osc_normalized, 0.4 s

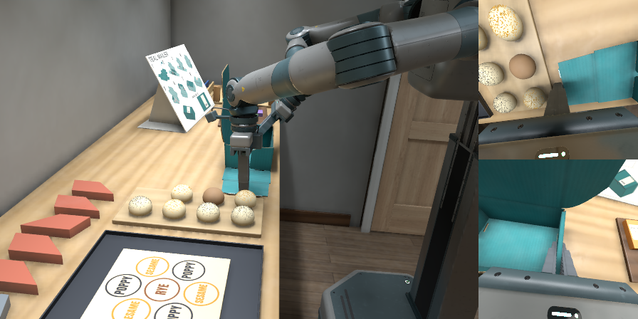R 593 -107 28, 62 -1 -79, -1 -100 1, 9. L 602 280 13, -6 8 -99, -10 -99 -7, 0. Base. Camera 582 1232 489, 4 -93 -37, -100 -6 5

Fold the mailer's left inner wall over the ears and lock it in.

[0.002, 0.000, -0.002, 0.000, 0.000, 0.000, 1.00, -0.007, -0.003, 0.047, -0.075, -0.184, 0.006, 1.00, 0.000, 0.000, 0.000]
